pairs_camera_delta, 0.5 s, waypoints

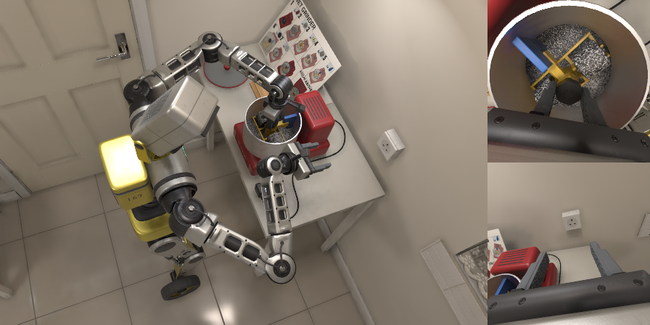R 248 -22 1338, 83 -17 54, 42 82 -38, 70. L 107 -152 1538, -8 46 89, -54 73 -42, 40. Base. Camera 1491, 7 -46 -89

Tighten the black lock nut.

R: position x=+0 y=+0 z=+0 | L: position x=+1 y=-1 z=+0 rotation rx=-1.6 ry=+9.2 rz=+17.9 grip=-8 | base forward=+0 left=+0 turn_left=+0.0
